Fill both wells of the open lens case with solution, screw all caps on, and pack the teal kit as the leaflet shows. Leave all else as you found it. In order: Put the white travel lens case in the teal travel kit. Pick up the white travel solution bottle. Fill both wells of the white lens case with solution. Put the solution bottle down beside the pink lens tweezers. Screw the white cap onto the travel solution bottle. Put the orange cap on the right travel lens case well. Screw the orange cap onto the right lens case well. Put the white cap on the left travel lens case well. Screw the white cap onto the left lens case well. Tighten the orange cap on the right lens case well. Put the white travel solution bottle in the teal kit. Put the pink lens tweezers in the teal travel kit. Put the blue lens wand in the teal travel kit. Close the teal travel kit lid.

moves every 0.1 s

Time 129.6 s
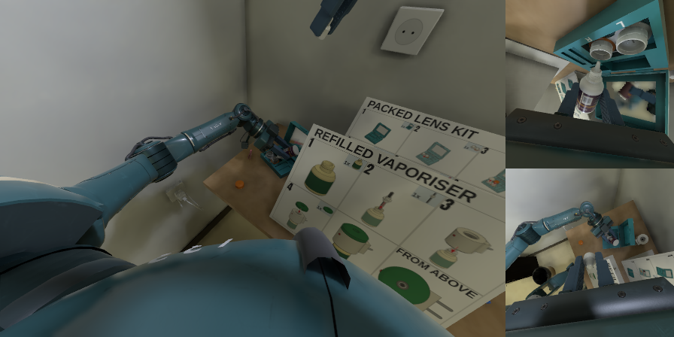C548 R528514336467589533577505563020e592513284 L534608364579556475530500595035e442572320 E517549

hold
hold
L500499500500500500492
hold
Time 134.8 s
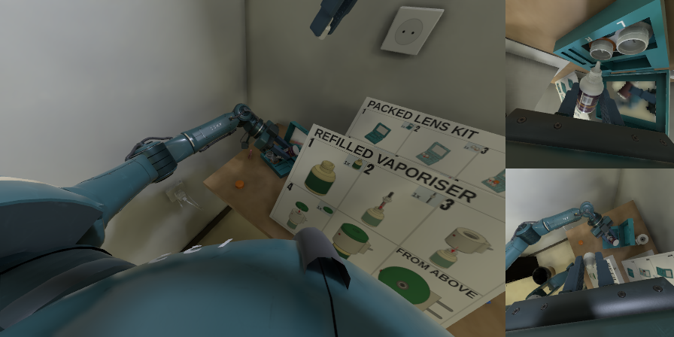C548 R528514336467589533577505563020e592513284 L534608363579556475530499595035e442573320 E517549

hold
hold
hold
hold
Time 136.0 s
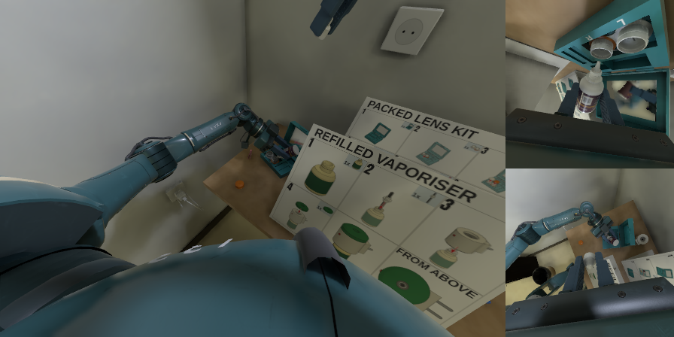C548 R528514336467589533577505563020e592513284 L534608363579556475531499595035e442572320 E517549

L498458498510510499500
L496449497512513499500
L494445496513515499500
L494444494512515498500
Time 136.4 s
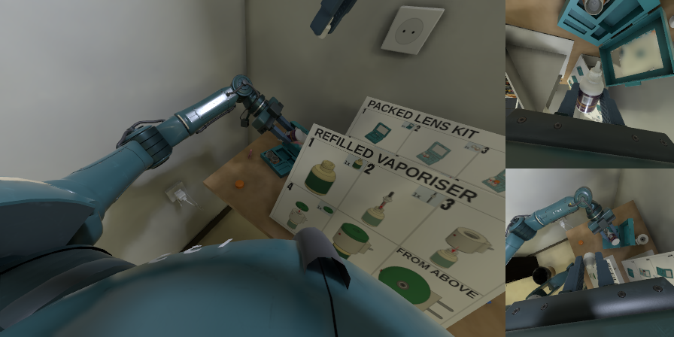C548 R528514336467589533577505563020e592513284 L532586362575560471548482586035e440563324 E517549

L492445492512515498500
L490445491512515498500
L489445490512515497500
L488446488512515497500
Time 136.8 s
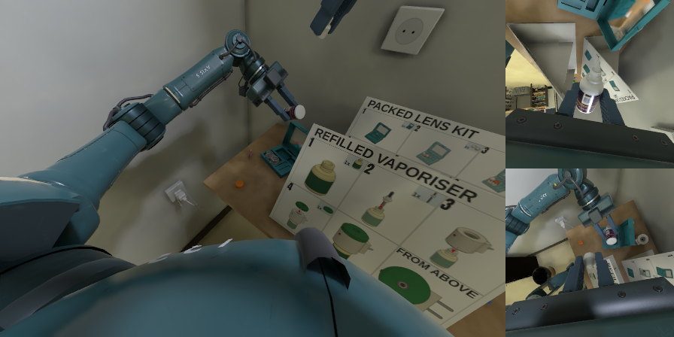C548 R528514336467589533577505563020e592513284 L528562359570563466564466569035e439552328 E517549

L486447486511516497500
L485448483511516497500
L485450479511516497500
L486455475510515497500
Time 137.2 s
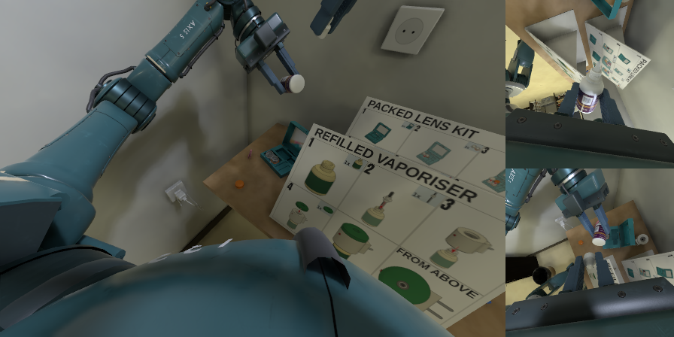C548 R528514336467589533577505563020e592513284 L522540352564566461576453545035e438541329 E517549

L494472474508513497500
L502489476508513496500
L505498485516521490500
L503500495527531482500
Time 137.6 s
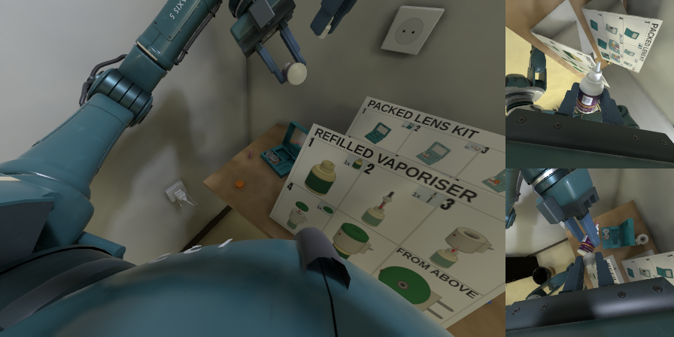C548 R528514336467589533577505563020e592513284 L521533343561568458579444525035e439539329 E517549

L500500500532536478500e508511500
L500500500533537477500
L500500500533538477500
L500500500534538478500e499497500
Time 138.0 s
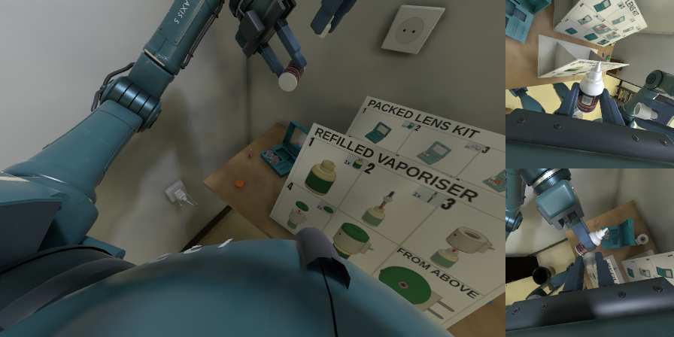C548 R528513336467589533577505563020e592513284 L521532342561567458545427449035e442542329 E517549

L500500500533537478500
L500500500533537477500
L500500500533538477500e498499500
L500500500534538477500
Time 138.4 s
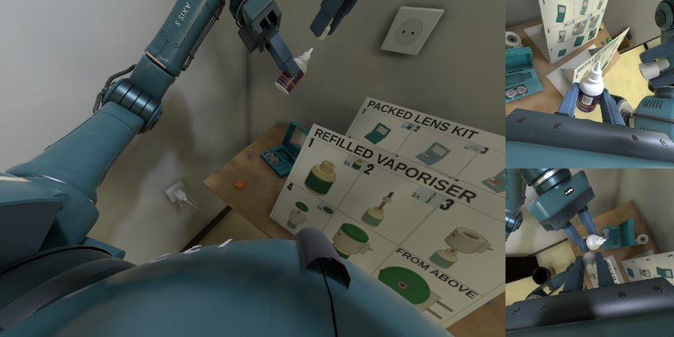C548 R528514336467589533577505563020e592513284 L522533342561567458484458411035e441542329 E517549

L500499500534537477500
L500500500531535479500e499498500
L500500500520523487500
hold
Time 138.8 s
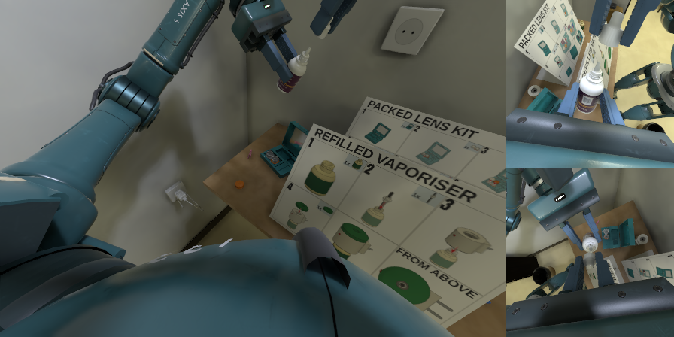C548 R528514336467588533577505563020e592513284 L522533342561568458439506421035e441541329 E517549

L500500500
hold
R499501501500500500490 L500500500500500500490
R496508503499500499500
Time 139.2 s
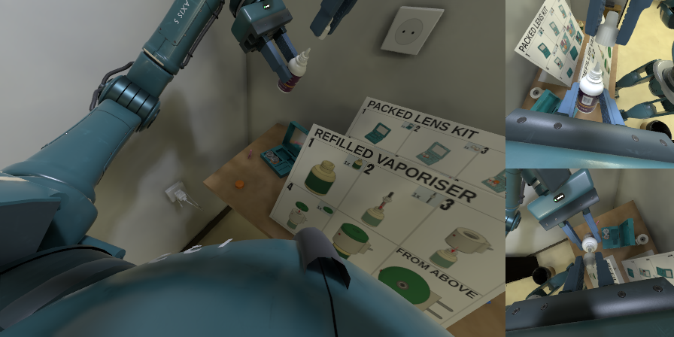C548 R528514336467588533577505563020e592513284 L522533342561568458438507422035e441541329 E517549

R494515506498500498500
R493517507498500498500
R494515506
R496512504
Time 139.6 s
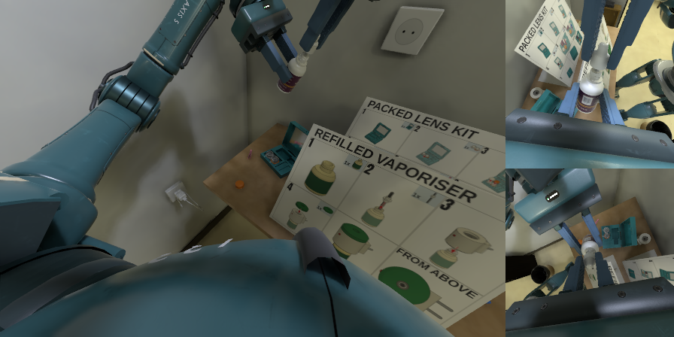C548 R525521339470590531577504563020e590516286 L522533342561568458438507422035e441541329 E517549

R497509503
R498506502
R498504501
hold
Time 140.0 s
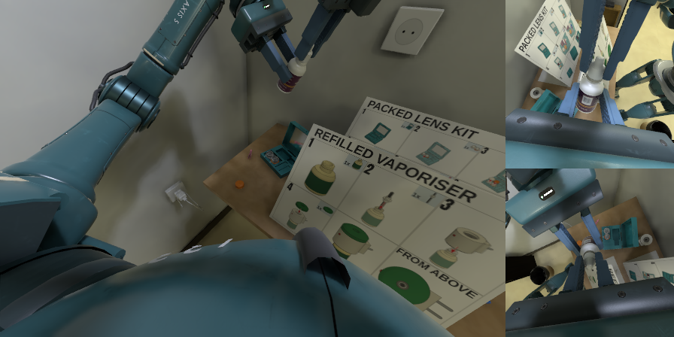C548 R524524340470590531578504563020e590518287 L521533342561568458438507422035e441541329 E517549

R500501500
hold
hold
R500501500493520507500 L500499500502496498500
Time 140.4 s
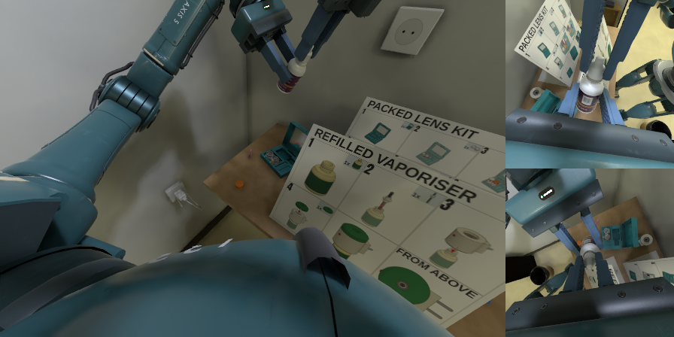C548 R524524340469590531577504563020e590518287 L521533342561568458438507422035e441541329 E517549

R500501500486540514500 L500499500503492496500
R499501501483549517500e500497499 L500499500504490496500
R500501501483549516500 L500499500504489496500
R500501500483550516500 L501499500504489496500
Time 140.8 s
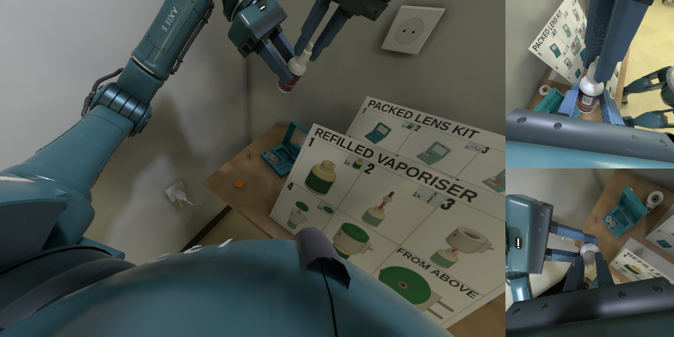C548 R524523340469590531595533501020e591517286 L522532342569566471450515415035e435544328 E517549

R500501500483550516500 L500499500504490496500
R499501501483550516500 L500499500503490496500
R500501501482550516500 L500499500503490497500
R500501500482550516500e500496499 L500499500504490497500
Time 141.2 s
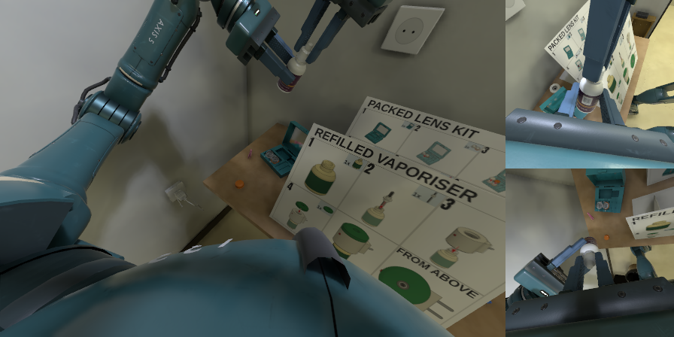C548 R524523340469590531559544432020e590517286 L522532343577562485465521409035e429547327 E517549

R500501500483550516500 L500499500505490497500
R500501500483549516500 L500499500505490496500
R500501501482549517500 L500500500504490496500e485502495
R500502501482550517500 L500500500504490496500
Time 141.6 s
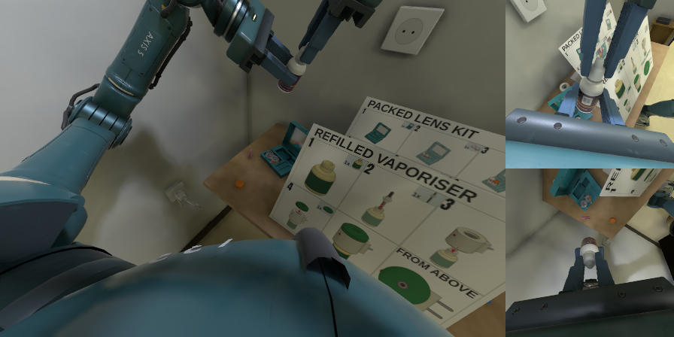C548 R524524340469590531487529405020e591517286 L522532343581558501481528406035e423549325 E517549

R500501500482550517500 L500499500505491497500
R500501500482549516500e500496499 L500499499505491496500
R500501501482549516500 L500499499505490496500
R500501501482550517500 L500499499505490496500
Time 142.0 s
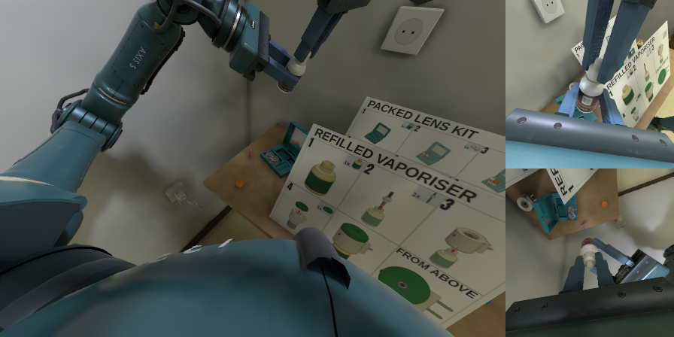C548 R524524340470590531423496437020e591516286 L522533343583554517498534406035e419550323 E517549

R500501501483550517500 L500499499505491496500
R500501501483550517500 L500499499505491496500
R500501501483550517500e502498498 L500499499505491496500
R501501502483550517500 L500499499504491496500
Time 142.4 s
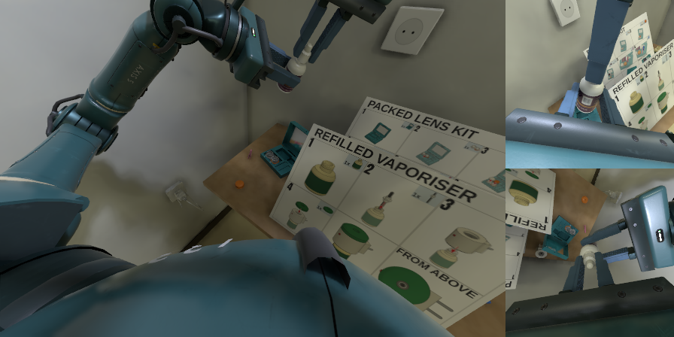C548 R524524340469590531407465508020e591515285 L522532343582547533514539409035e417551322 E517549

R501501502483550516500 L500499499504490496500
R501501502483550516500 L499499499505490496500
R501502501483550516500 L499499499505490497500
R501502501483550516500e502497498 L500499499505491497500
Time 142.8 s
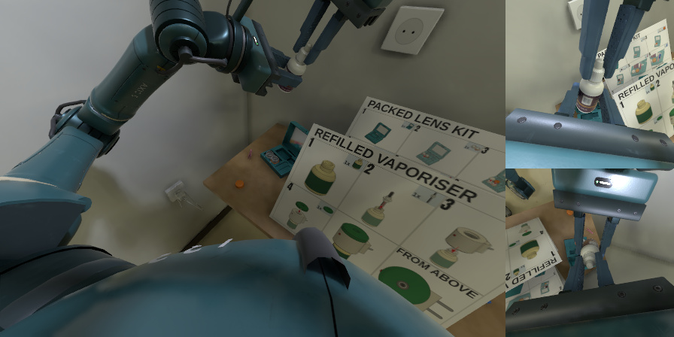C548 R524524340469590531448457574020e592515285 L522532343578541548530542415035e417552322 E517549

R502501502483550516500 L500499499505490497500
R501501502483550516500 L499499499505490497500
R501501502484547515500 L499499499505491497500
R500501501489531510490 L500499500504494498500
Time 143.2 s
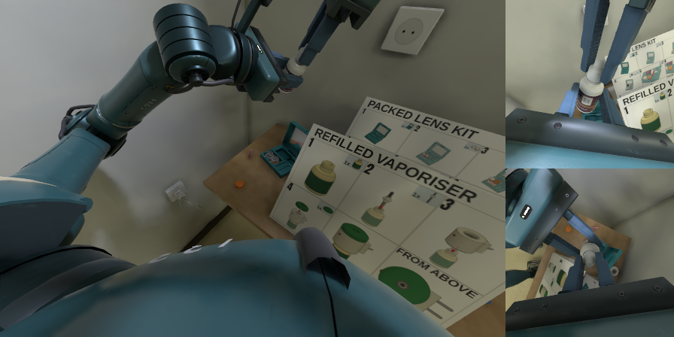C548 R524524340469590531510471595021e592514285 L521532344573535559543544421035e420554322 E517549

R500501501495513504490
R500501501499503501490
hold
hold
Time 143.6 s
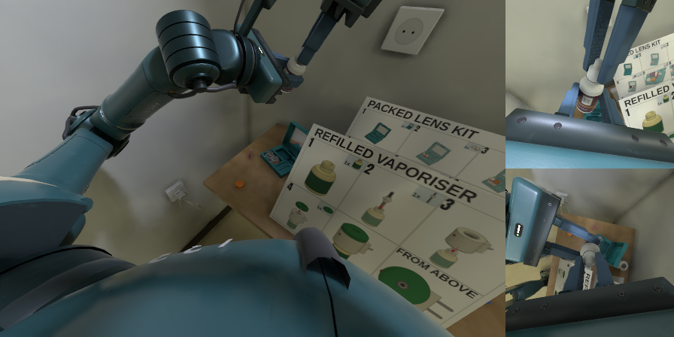C548 R524524340469590531530478593020e592514285 L521532344571533562546545423035e421554323 E517549

hold
R499500502500500500514
hold
hold
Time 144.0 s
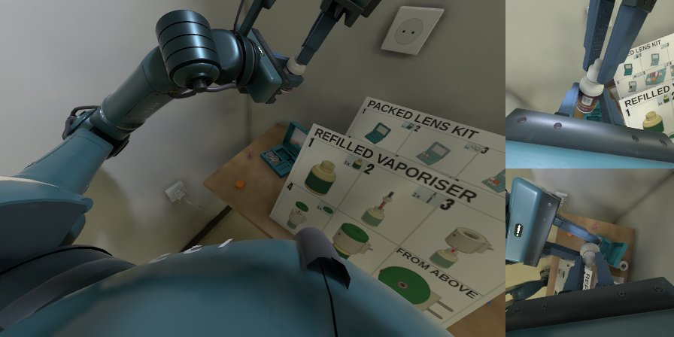C548 R524524340469590531530478593020e592514285 L521532344571533562546545423035e421554323 E517549

R500501501
hold
hold
hold
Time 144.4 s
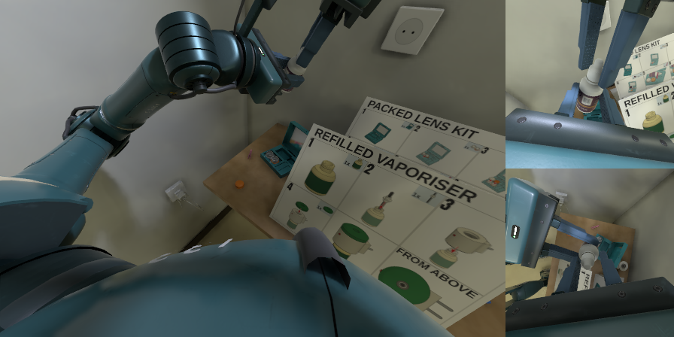C548 R524524340469590531530478593034e592514285 L522532343571532562546546424035e421554323 E517549

hold
hold
L500500500
hold
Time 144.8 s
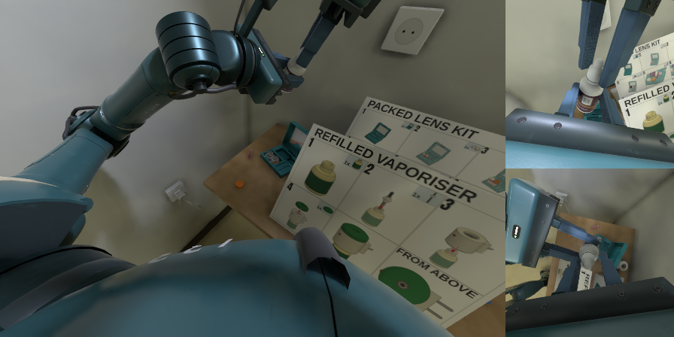C548 R524524340469590531530478593034e592514285 L522532343571533562546546424035e421554323 E517549

hold
R505484494
R510471490501497499500 L499500500
R508477492507479493500e502488494 L496498500497501497500
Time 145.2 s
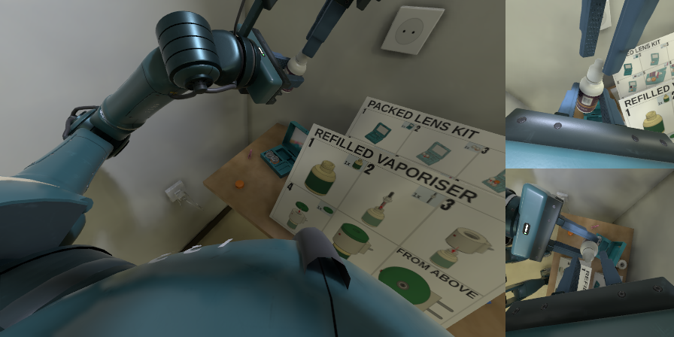C548 R526518338469590532529477593034e592511283 L522532343571533562546546424035e421554323 E517549

R503492497513461486500e500495498 L492498501493501495500
R500499500516452483500e498501501 L488499508489502493500
R499500500517450483500 L485500514487503491500
R500501500517449483500 L485503517485504490500
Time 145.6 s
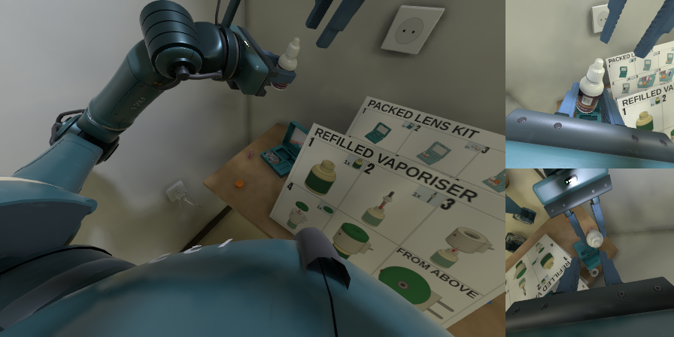C548 R527516337469590531463459583034e592510283 L517532346576534555547529417035e414556319 E517549

R500500500518449482500 L486505519485503490500
R500500500518449482500 L486508521485503490500
R500500500517450482500e500500500 L485512521485503490500
R500500501517450483500 L484517521485502490500
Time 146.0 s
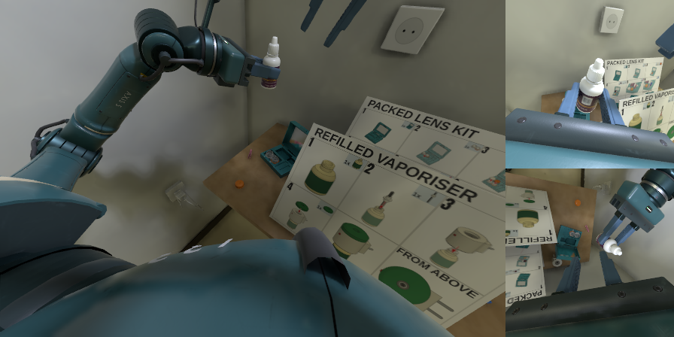C548 R527516337469590531414460531034e591511284 L511534354583533545546506411035e406560313 E517549

R500500500517450483500 L484521521485502490500
R500501500517450482500 L485527521485502491500
R500500500517449482500 L484533521486502491500
R500500500517449483500 L483540517487502492500
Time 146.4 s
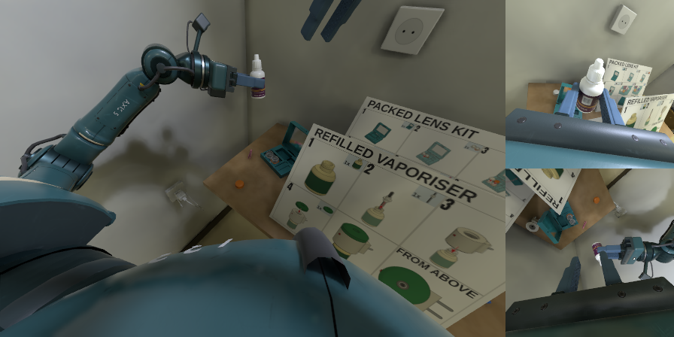C548 R527516337470590531416490447034e591513285 L504546364589529534541477412035e401566307 E517549

R500500500517450483500e500500500 L483545514489501493500
R500500500518450482500 L485548510492499495500
R500499500518450482500 L487550506494498497500
R500500500517449483500 L488551502498498499500
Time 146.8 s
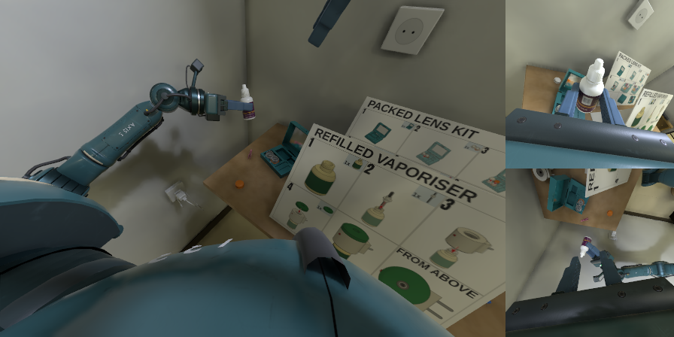C548 R527516337470590531475524406034e590513285 L497567368591526531539462416035e398574298 E517549

R500501500517449483500e504494496 L488552499501497501500
R500500500517450483500 L489552497504496503500
R500499499518450482500e502495497 L490551495508495504500
R500500500518449482500 L492550494511494505500
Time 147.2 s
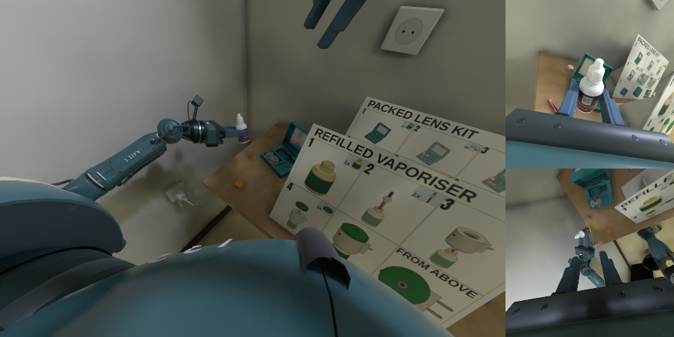C548 R527516337470590531551543425034e591512284 L492589367589527538545469416035e396581289 E517549

R500500500517449483500 L492547494513493507500
R500500500517450483500 L493542494514493508500
R500500500516453484500 L495537495514494508500
R500500500511470490500 L497529497512495507500
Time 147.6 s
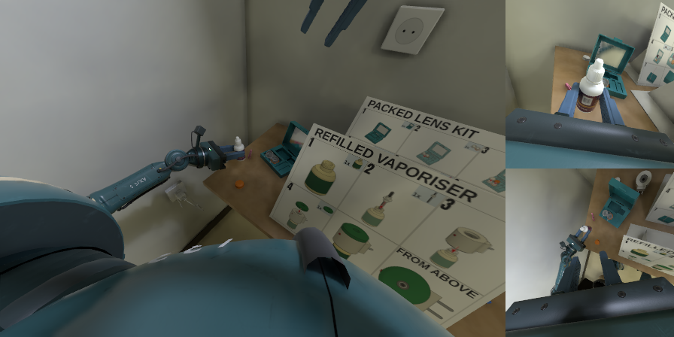C548 R527516337469590531593535491034e591513285 L489607365581527551555491417035e396586280 E517549

R500500500504489496500 L498521499509496505500
L499515500505498502500
L500513500
L500510500
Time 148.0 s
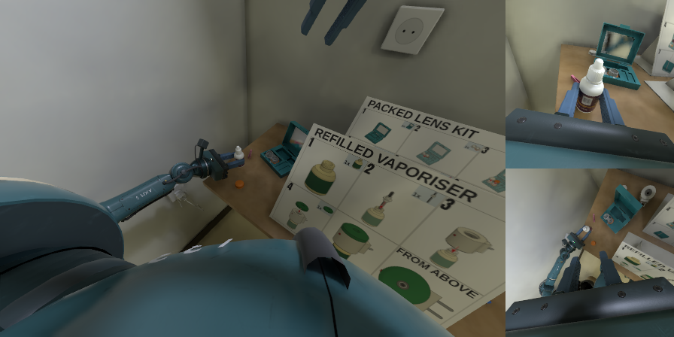C548 R527516337470590531595532501034e591513285 L489615364578526557559501419035e398590277 E517549

L500507500
L499504500
hold
L500501500
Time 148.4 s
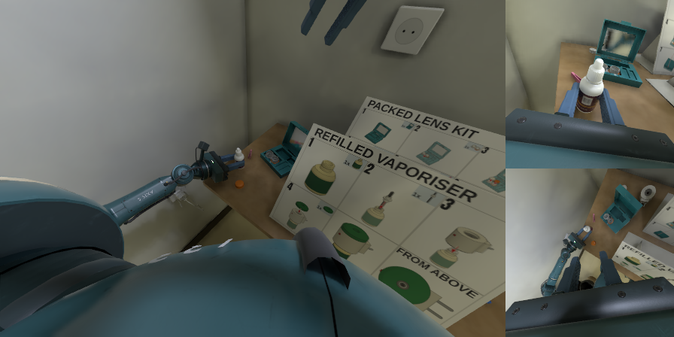C548 R527516337470590531595532501034e590513285 L489616364578526557558501419035e399591276 E517549

hold
hold
L500502500
L500504500
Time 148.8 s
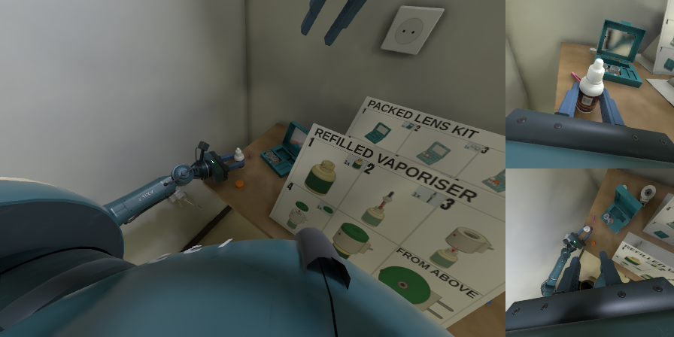C548 R527516337470590531595532501034e590513285 L489616364578526557558501419035e399591276 E517549

hold
hold
hold
L500503500
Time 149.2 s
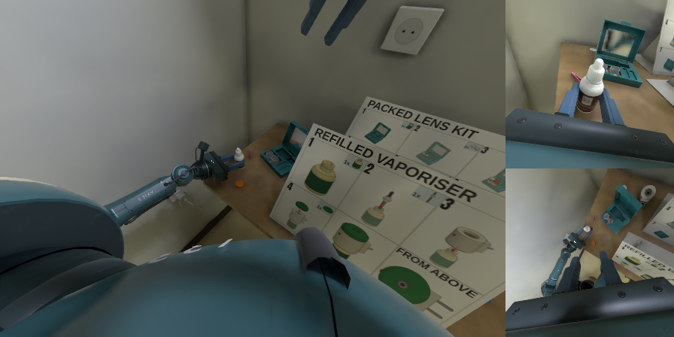C548 R527516337470590531595532501034e590513285 L489616364578526557559501419035e399591276 E517549

L500502500500500501510
L500502500500500501508
hold
hold
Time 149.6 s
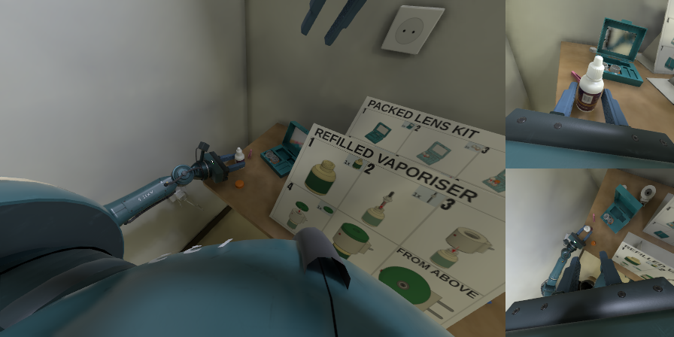C548 R527516337470590531595532501034e591513285 L489617364578526557559501419043e399591276 E517549

hold
hold
R505499498503498498466 L488492491
R510500494507496495500 L477485484499500500505
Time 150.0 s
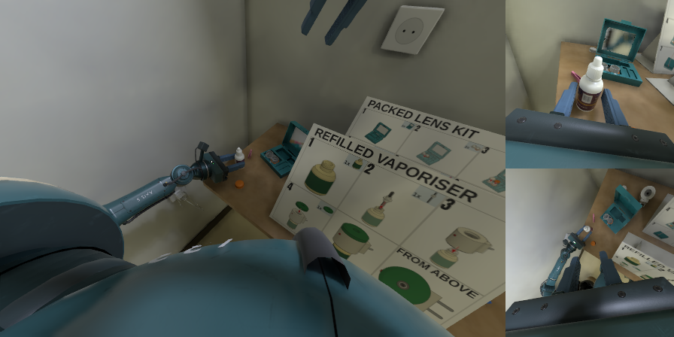C548 R527516337470590532595531502031e591513284 L487616363578526557559501419043e397589275 E517549

R516508490510494492500e522504489 L478488488496502499500
R520519489512492490500 L487494496492504498500
R523525490512492489500 L491494502487505499500
R522526489512492488500 L492489503484506500500
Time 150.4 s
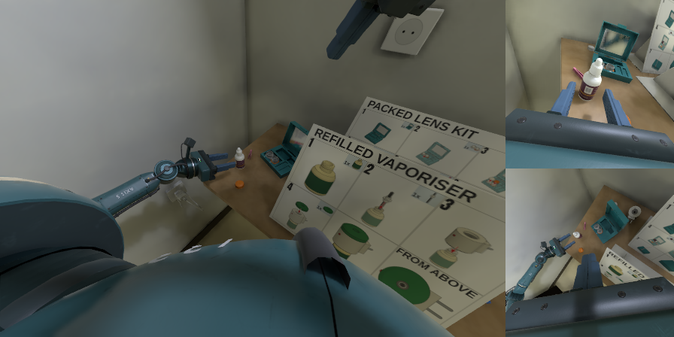C548 R534521333477588543597518515000e602517280 L480612360580530552556493417048e390583274 E517549

R520527489512492487500 L496486498482504502500
R519527489512492487500 L503486491481502505500
R520527490511492487500 L507488487482500507500
R519526490510493487500 L508491486483498508500
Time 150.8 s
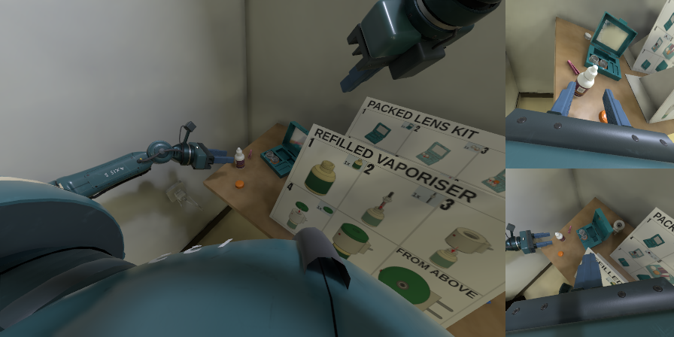C548 R544534328489581557596493529000e612524272 L480606358580547537553472420048e385571283 E517549

R515522492508495489500 L508494486484496510500
R511516494506496491500 L508496487485495511500
R506509497 L508498488486493511500
R502503499 L508500489486492511500
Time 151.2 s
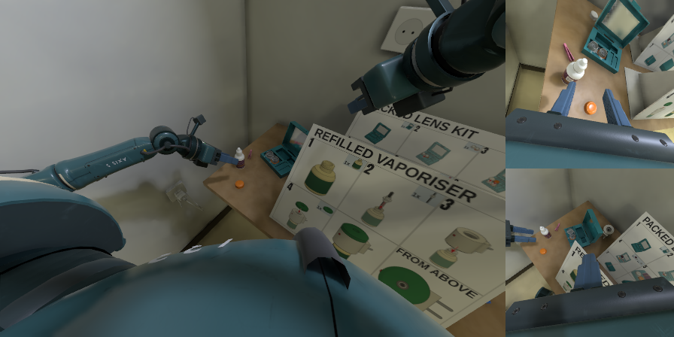C548 R549541326495577564592478533000e617528268 L484604352569566529563465431048e387567289 E517549

R500500500500500500500 L507501489487491512500
R500500500 L507503490488491512500
L506504490489491512500
L506506490489491512500
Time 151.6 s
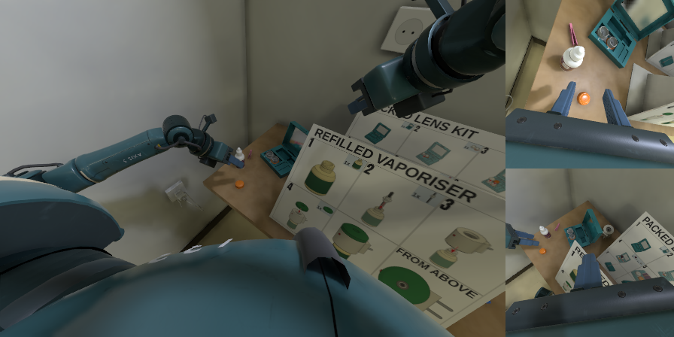C548 R549541325495577564592478533000e617528268 L486605348555580525576465445048e394570296 E517549

L505507491489490513500
L504508492489490513500
L503508493490489513500
L503509494491489513500
